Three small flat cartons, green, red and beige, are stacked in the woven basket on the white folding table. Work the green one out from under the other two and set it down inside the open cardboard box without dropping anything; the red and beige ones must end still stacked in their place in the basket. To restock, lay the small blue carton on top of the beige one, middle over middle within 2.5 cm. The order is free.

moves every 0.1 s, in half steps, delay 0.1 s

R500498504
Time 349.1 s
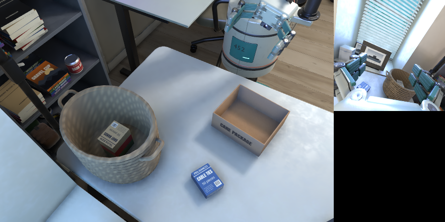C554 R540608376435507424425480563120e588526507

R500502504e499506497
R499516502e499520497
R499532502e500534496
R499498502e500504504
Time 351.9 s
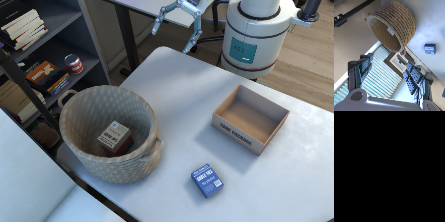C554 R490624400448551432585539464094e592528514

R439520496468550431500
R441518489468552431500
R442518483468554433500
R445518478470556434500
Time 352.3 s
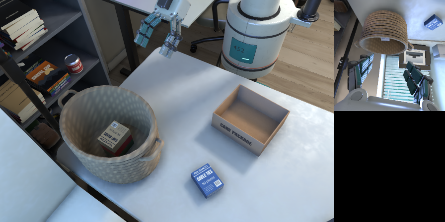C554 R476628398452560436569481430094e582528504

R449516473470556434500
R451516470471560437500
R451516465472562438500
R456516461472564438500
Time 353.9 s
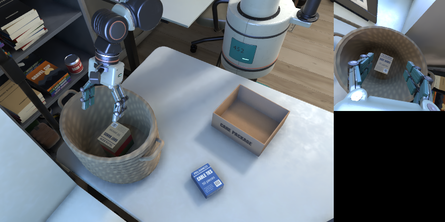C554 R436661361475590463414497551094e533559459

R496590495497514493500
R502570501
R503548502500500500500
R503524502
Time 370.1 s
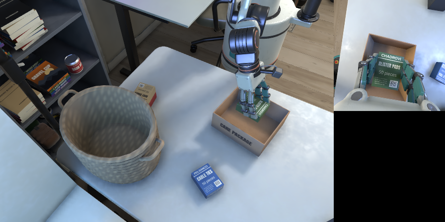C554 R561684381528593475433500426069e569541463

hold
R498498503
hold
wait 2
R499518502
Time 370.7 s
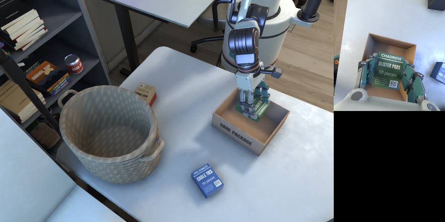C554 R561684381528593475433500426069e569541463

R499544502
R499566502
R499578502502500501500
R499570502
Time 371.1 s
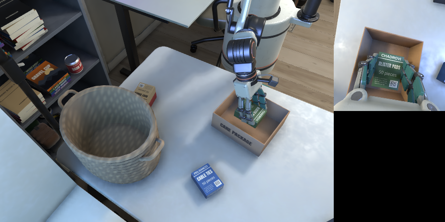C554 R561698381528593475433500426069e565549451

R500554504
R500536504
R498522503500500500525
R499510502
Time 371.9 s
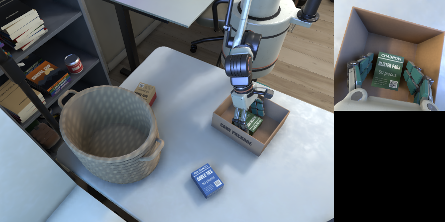C554 R561709381528593475433500426094e561557442

R501474503
R498448503
R492422505500502500500
R481408507500508500500
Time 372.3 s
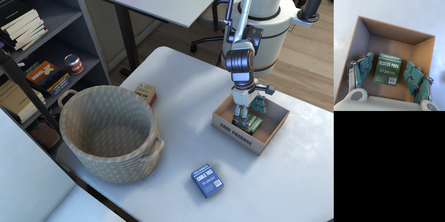C554 R561701381528593475433500426094e563553447

R460410515498516499500
R435424521498522499500
R413446526498528499500
R403466532499534502500
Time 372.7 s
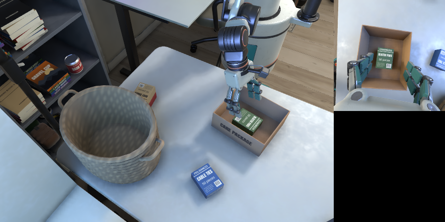C554 R550684384525593472424501435094e566541464

R397484533499536502500
R397494533499536502500
R395502534499538502500
R395504534500538500500
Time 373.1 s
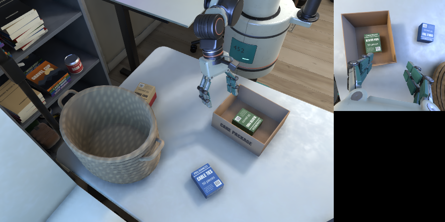C554 R528681391516593466409500458094e561539471

R395506534500536500500
R396506535501536503500
R396506535501536503500
R396504535501536503500
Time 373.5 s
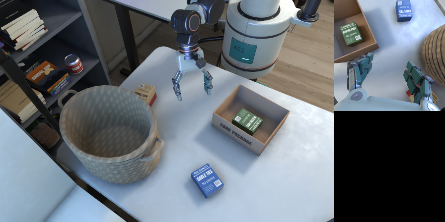C554 R505683398507593463401501484094e553540474

R396506535501536503500
R396506535499536502500
R395508534500538500500
R397510533502538501500
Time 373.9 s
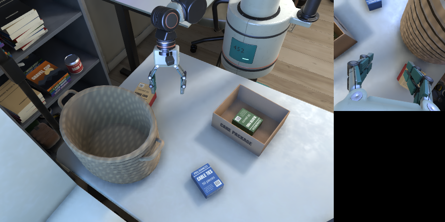C554 R482684406496593462401501511094e545543476

R400512532501536503500
R408514530501532503500
R430516525501524503500
R455518517499516502500
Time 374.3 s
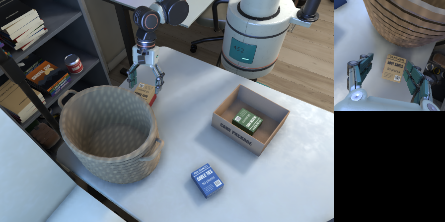C554 R461688412487593465407501536094e536548476

R480510506499508502500
R494502501502504501500
R502498501
hold
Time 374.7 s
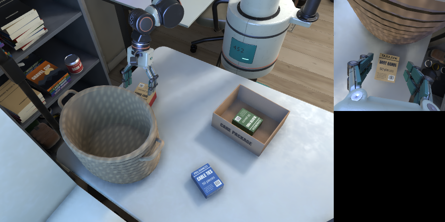C554 R457690414485593466409500541094e532550476

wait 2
R504496500
hold
R503496499
hold
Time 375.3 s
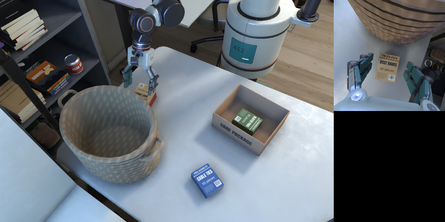C554 R457690414485593466409500541094e533550476

hold
hold
R503514499
R503534499
R501552498
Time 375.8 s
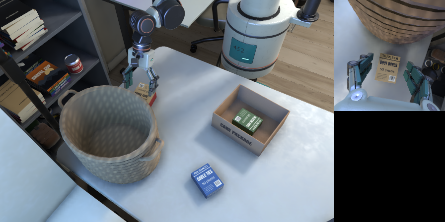C554 R457694413485593466409500541094e530553474

R501560498500498500500
R503554499
R504544500500500500500
R503532502
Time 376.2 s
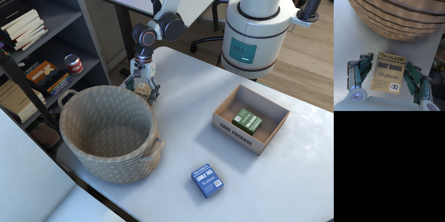C554 R457706413485593466409500541094e523561470

R502520501
R502508501
R502500501
hold
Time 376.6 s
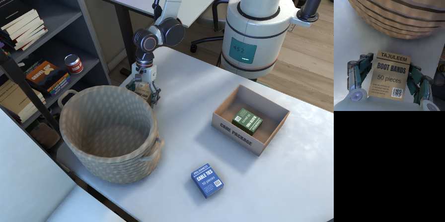C554 R457710413485593466409500541094e522563468

R502496501500500500473
hold
hold
hold
hold
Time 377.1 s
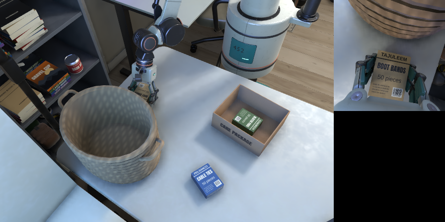C554 R457710413485593466409500541070e522563468

hold
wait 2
R502474501
R502446501
R502418501
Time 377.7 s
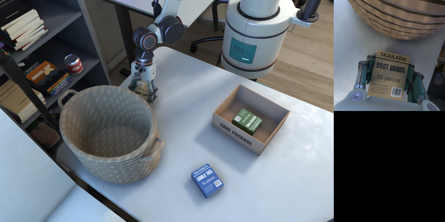C554 R457706413485593466409500541069e523562469

R502398501
R502390501
R503388499
R501388498
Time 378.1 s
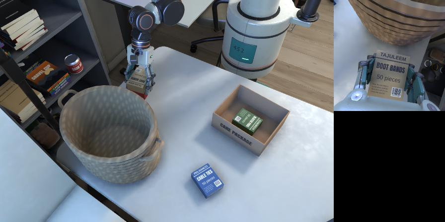C554 R457684413485593466409500541069e534549476

R499388497
R494392482499502502500
R489398465499504502500
R479416442499506502500
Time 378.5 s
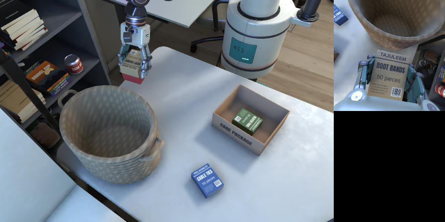C554 R456661410485593466409500542069e548539484

R470434423499506502500
R463454407497508501500
R462472401497510501500
R463486400499510502500
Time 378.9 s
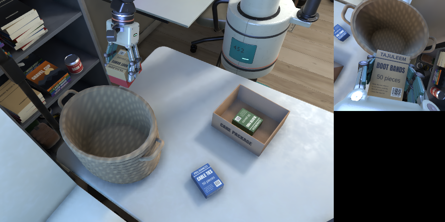C554 R449648393483593467412500547069e548540480

R463496400499510502500
R462512401499508502500
R464530405499508502500
R469554420497508501500
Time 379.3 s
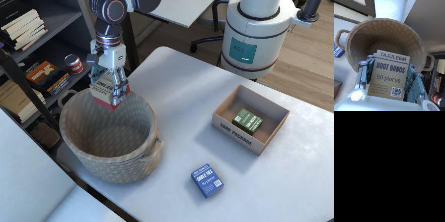C554 R441650371480593469415500553069e539550468

R477576439497506501500
R485592463
R496602483
R499602497
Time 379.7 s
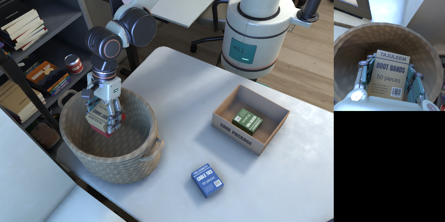C554 R436671358479593469417500556069e529566454

R502596501500502500500
R502576501
R503552502
R502524504
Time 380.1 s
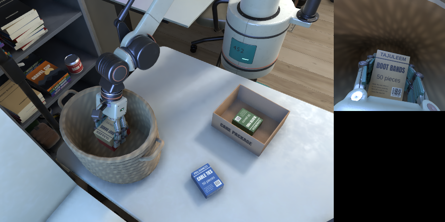C554 R436688358479593469417500556069e526573451

hold
hold
hold
R500522500
R500548500
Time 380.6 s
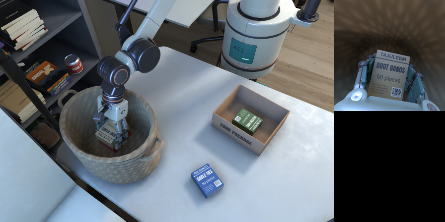C554 R436690358479593469417500556069e524576449

R500562500
R502560501
R502546504
R502528504500500500525
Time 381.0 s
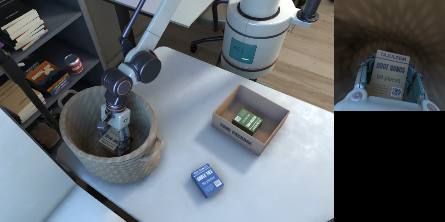C554 R436703358479593469417500556069e521582447

R502512501
R502500501
hold
hold
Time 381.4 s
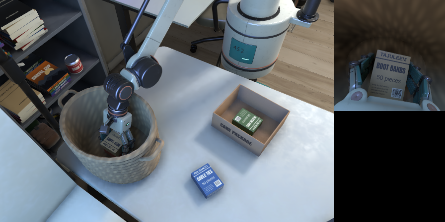C554 R436707358479593469417500556095e520585446

hold
R502474501
R502448501
R502420501
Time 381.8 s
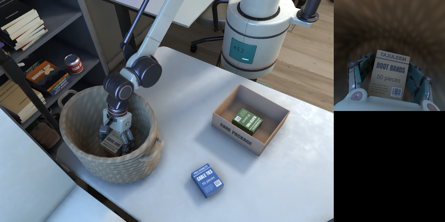C554 R436704358479593469417500556094e522582447

R502404501500498500500
R502394501
R502392501
R506392499499498502500
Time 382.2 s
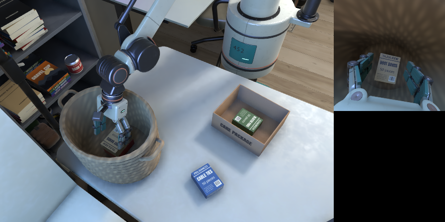C554 R436683359479593469417500556094e527570452

R513394494499494502500
R532402487499488502500
R553412479497480501500
R573432470496472502500
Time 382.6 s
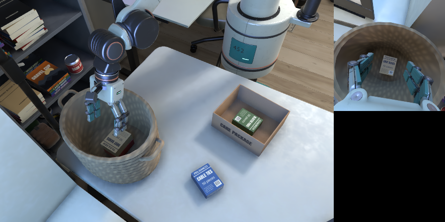C554 R439664357480593468414500552094e532562456

R586450464496466502500
R592468461496464500500
R591480462496462500500
R591488462494462501500
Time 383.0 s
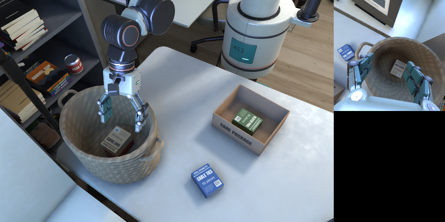C554 R457652349488592462405500530094e541555458

R594492462496464500500
R593494463496464500500
R590496464496464500500
R592496465497464498500
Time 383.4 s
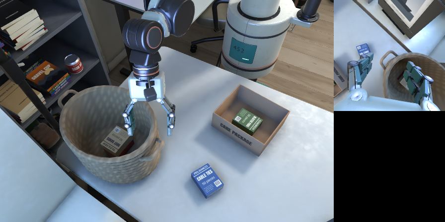C554 R477651340499590457400499502094e547552457

R592498465497464498500
R593506463497462498500
R590516464497464498500
R585534465497466498500
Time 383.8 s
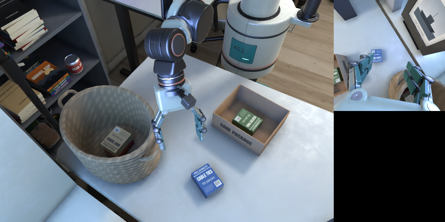C554 R501652331513589457404500470094e552553452

R577552470497468498500
R558572479497476498500
R536588487497484498500
R517598496499492497500
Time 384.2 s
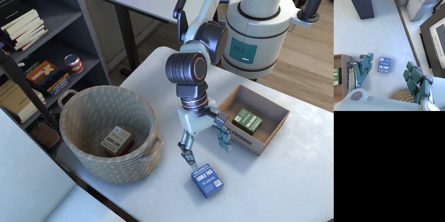C554 R515664325522588458412499452094e553557446

R503600502
R500598504
R500592504
R501572503
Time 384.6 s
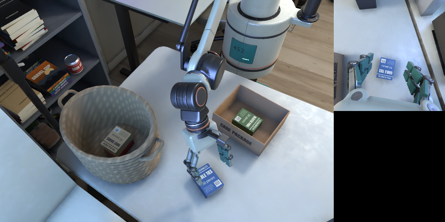C554 R517689324524588459414500449094e548571435

R499548502
R498522503
R498504503
hold
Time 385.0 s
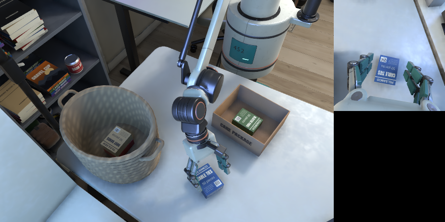C554 R517699324524588459414500449094e546575433

hold
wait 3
R498496503
hold
R498496503
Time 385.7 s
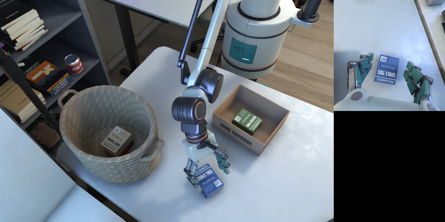C554 R517699324524588459414500449094e546575433

hold
hold
R501512503
R502528501
R502536501
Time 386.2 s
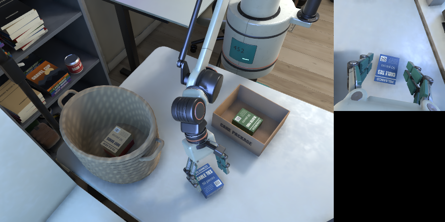C554 R517701324524588459414500449094e546577432

R501534503
R501526503
R500518504
R501508503
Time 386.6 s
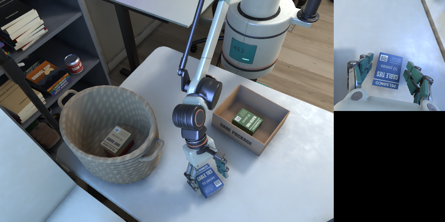C554 R517708324524588459414500449094e545581430

R499500502
R499496502500500500473
hold
hold
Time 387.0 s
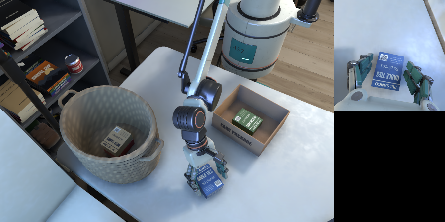C554 R517709324524588459414500449091e544582429

hold
hold
hold
R501474503
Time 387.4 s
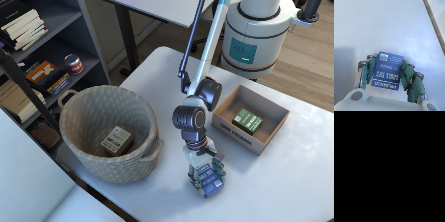C554 R517709324524588459414500449069e544582429

R501448503
R501422503
R499406502
R499396502
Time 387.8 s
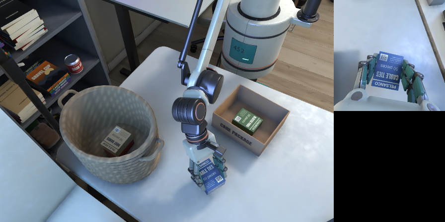C554 R517694324524588459414500449069e547572435

R499392502
R499392502
R498394503
R486396508497506501500
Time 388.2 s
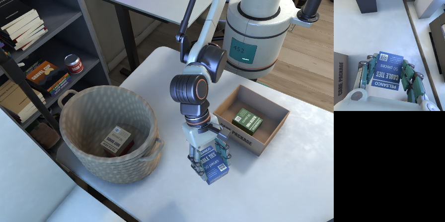C554 R517674324524588460414500449069e551563441

R471400513497512501500
R450416523500520500500
R429432531500528500500
R414454536498534499500
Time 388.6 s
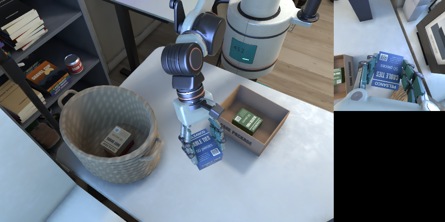C554 R506652329517588456407500463069e553553452

R412472540498536499500
R409486540499536502500
R409492540499536502500
R409496540500536500500
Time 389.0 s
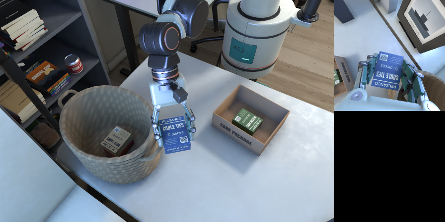C554 R489649336507588453401500486069e550551456

R409500540500536500500
R409502540500536500500
R409502540501536503500
R409504540501536503500
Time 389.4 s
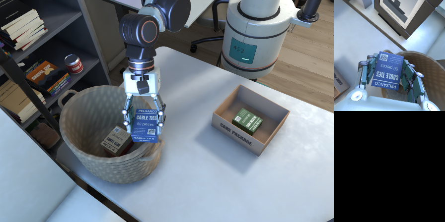C554 R469650345494588453401501514069e546551460

R409508540500536500500
R412518540500536500500
R415532539501536503500
R424552535501532503500
